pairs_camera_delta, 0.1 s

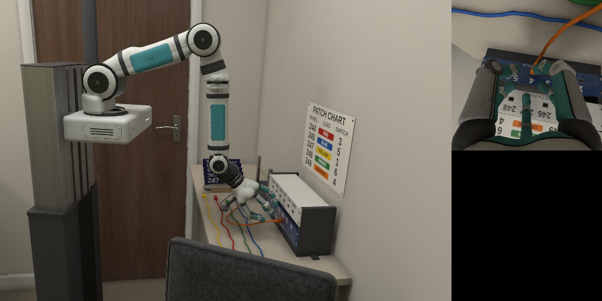R 143 222 1274, 67 72 20, 48 -62 62, 53, tips 0 -30 147, 29 -9 147, 18 25 146, -26 34 149, -29 -10 147. Base. Camera 651, 5 -96 -27

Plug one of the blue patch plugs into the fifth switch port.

position x=-10 y=+6 z=-8 rotation rx=+0.3 ry=+8.7 rz=+4.2 grip=-8 thumb thumb_x=+0 thumb_y=+0 thumb_z=+0 index index_x=+0 index_y=+0 index_z=+0 middle middle_x=+0 middle_y=-1 middle_z=-1 ring ring_x=+7 ring_y=-9 ring_z=-2 little little_x=+0 little_y=+0 little_z=+0 | base forward=+0 left=+0 turn_left=+0.0
